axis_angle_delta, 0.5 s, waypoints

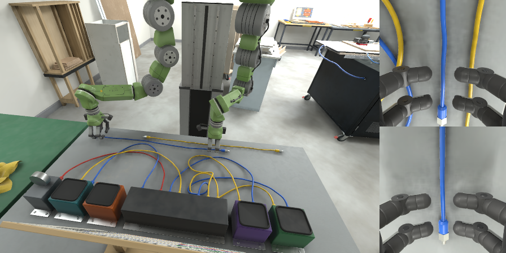R 279 -507 21, 0 0 -100, 100 10 0, 23, tips 18 -19 131, 18 19 131, -18 19 131, -18 -19 130. L 278 100 22, 0 0 -100, -100 -1 0, 23, tips 18 19 131, 18 -19 131, -18 -19 131, -18 19 130. Base. Camera 947 52 662, -79 -9 -61, -13 99 3

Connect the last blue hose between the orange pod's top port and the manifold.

right position: 0.1 -1.9 -2.2; rotation: -0.97 -0.24 -0.08 0.5; gripper: 1.0; thumb: 0.0 0.6 0.0; index: 0.0 -0.7 0.0; middle: 0.0 -0.7 0.0; ring: 0.0 0.7 0.0
left position: -0.1 1.4 -2.3; rotation: 0.69 -0.72 -0.06 0.3; gripper: 1.0; thumb: 0.0 -0.6 0.0; index: 0.0 0.7 0.0; middle: 0.0 0.7 0.0; ring: 0.0 -0.7 0.0
base: 0.0 0.0 0.0
